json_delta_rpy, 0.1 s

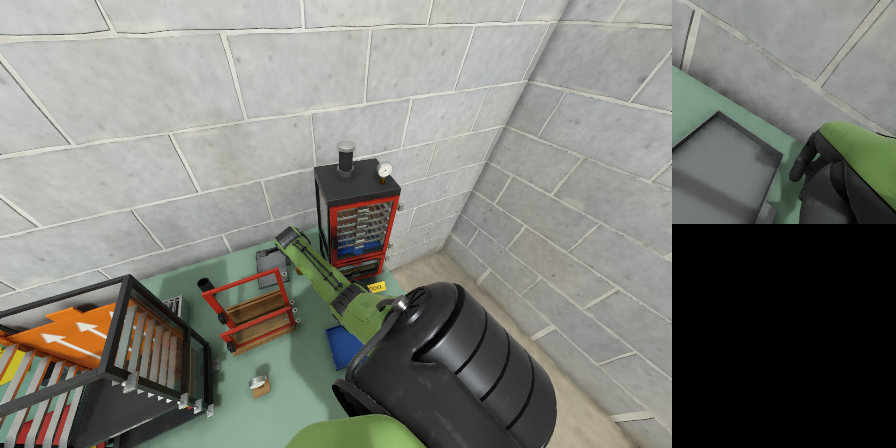R 616 -335 765, 1 2 -100, 87 -48 0, 29, tips 16 17 107, 16 77 108, 7 44 75, -10 40 66. Base. Head -48 44. Camera 105 -61 1466, 48 -53 -70, -74 -67 0

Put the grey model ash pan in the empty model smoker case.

{}
